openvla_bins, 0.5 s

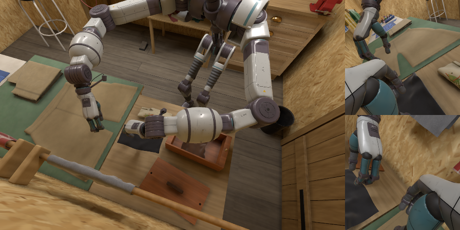R -369 40 832, 1 59 80, 20 79 -58, 36, tips 21 29 153, 30 86 154, 6 86 154. L -175 101 850, -2 47 88, 95 27 -12, 46, tips 21 -25 153, 30 -91 155, 6 -91 155. Camera 1690, 2 -48 -88

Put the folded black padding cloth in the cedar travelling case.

128 128 128 128 128 128 79 128 128 128 128 128 128 128 128 128 123 136 154 128 125 122 98 128 128 128 128 128 128 128 128 128
